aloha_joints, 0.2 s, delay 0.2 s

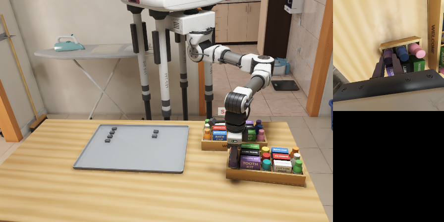R joints -15 88 89 82 93 90 68, 771 -260 91, 1 0 -100, -70 71 -1, 20. Torso joints 680. Base. Camera 1364 -864 759, -76 43 -49, 53 85 -7
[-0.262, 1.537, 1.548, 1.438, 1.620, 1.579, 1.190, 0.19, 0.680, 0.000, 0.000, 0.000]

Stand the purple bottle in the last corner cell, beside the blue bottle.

[-0.262, 1.537, 1.548, 1.437, 1.619, 1.579, 1.189, 0.32, 0.681, 0.000, 0.000, 0.000]
